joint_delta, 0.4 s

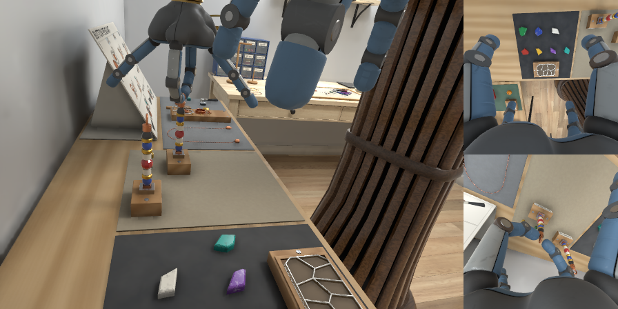R joints 36 95 -99 100 -87 80 -166, 690 -122 158, 0 0 -100, 64 76 0, 14, tips 0 -17 163, 146 0 158, 0 17 163, -146 0 157. L joints -40 93 80 95 -86 -98 58, 752 278 292, 11 -4 -99, 38 -92 8, 195, tips 0 110 179, 110 0 179, 0 -110 179, -110 0 179. Torso joints 352. Camera 952 411 319, -55 -72 -42, -82 56 12

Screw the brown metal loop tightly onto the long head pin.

R500500500500500500500489t500505500i500500500m500495500r500500500
